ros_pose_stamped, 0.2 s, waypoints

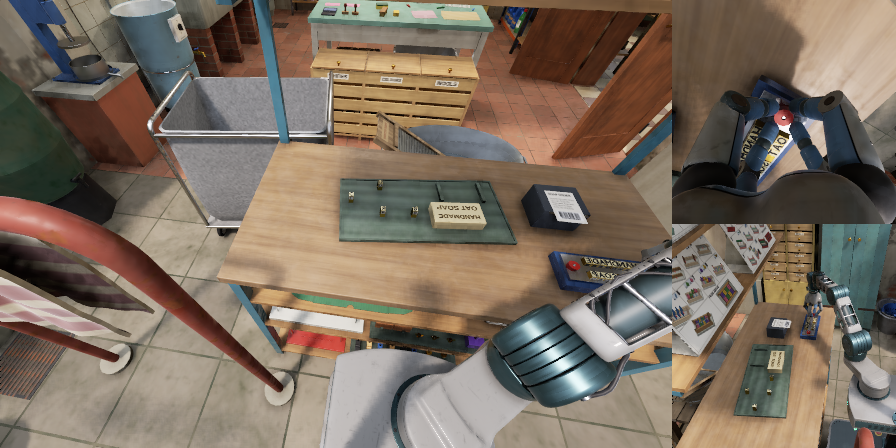R 437 -549 59, 0 0 -100, -97 26 0, 26, tips 0 -22 157, 22 0 157, 0 23 158, -23 0 158. Base. Camera 14 174 651, 60 9 -79, 15 -99 0
pose: {position: {x: 0.4375, y: -0.5492, z: 0.0591}, orientation: {x: 0.608, y: -0.794, z: -0.001, w: 0.001}}
gripper: {position: 0.0261}
thumb: {thumb_x: 0.0000, thumb_y: -0.0218, thumb_z: 0.1573}
index: {index_x: 0.0219, index_y: 0.0000, index_z: 0.1573}
middle: {middle_x: 0.0000, middle_y: 0.0233, middle_z: 0.1577}
ring: {ring_x: -0.0231, ring_y: 0.0000, ring_z: 0.1579}
base: {forward: 0.0000, left: 0.0000, turn_left: 0.000}

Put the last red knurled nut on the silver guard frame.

pose: {position: {x: 0.4372, y: -0.5473, z: 0.0630}, orientation: {x: 0.787, y: -0.617, z: -0.001, w: 0.001}}
gripper: {position: 0.0301}
thumb: {thumb_x: 0.0000, thumb_y: -0.0235, thumb_z: 0.1574}
index: {index_x: 0.0239, index_y: 0.0000, index_z: 0.1573}
middle: {middle_x: 0.0000, middle_y: 0.0243, middle_z: 0.1567}
ring: {ring_x: -0.0247, ring_y: 0.0000, ring_z: 0.1579}
